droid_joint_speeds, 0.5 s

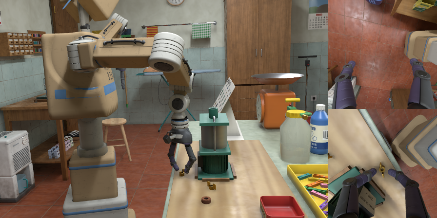R joints 94 40 -123 113 -61 -9 30, 326 -287 42, -1 -1 -100, -65 76 0, 26, tips 0 -22 146, 0 21 147. L joints -40 138 -81 78 50 42 -134, 166 714 231, 0 0 -100, 0 -100 0, 126, tips 0 75 146, 0 -74 147. Torso joints 536. Base. Camera 117 -1365 470, 14 97 -19, 99 -15 -5

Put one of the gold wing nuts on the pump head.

[-0.06, -0.01, -0.01, -0.05, 0.04, -0.03, -0.04, 0.89, 0.000, 0.012, -0.001, 0.000, -0.014, -0.001, 0.00, 0.00, 0.00, 0.00, 0.00, 0.00, 0.00, 0.00, 0.000, 0.000, 0.000, 0.000, 0.000, 0.000, 0.000, 0.000, 0.000, 0.000]
